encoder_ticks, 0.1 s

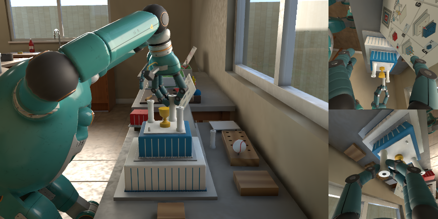R joints 122 91 -59 112 116 -88 -94, 477 -221 281, 19 29 -94, -85 52 -1, 9, tips 0 -14 145, 12 13 146, -12 12 147. L joints 133 81 -71 118 -57 76 76, 428 97 270, 4 -42 -91, 100 10 0, 126, tips 0 73 145, 12 -71 146, -12 -71 146. Torso joints 339. Base. Camera 474 -1049 474, -2 97 -26, 100 2 -2
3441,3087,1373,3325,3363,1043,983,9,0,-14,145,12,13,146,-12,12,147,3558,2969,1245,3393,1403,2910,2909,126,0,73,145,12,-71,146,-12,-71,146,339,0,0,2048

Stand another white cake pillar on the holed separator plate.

3442,3105,1386,3414,3400,1059,1001,0,0,-7,142,12,9,145,-12,5,145,3558,2968,1244,3393,1402,2910,2910,126,0,72,146,12,-71,146,-12,-71,147,339,0,0,2048
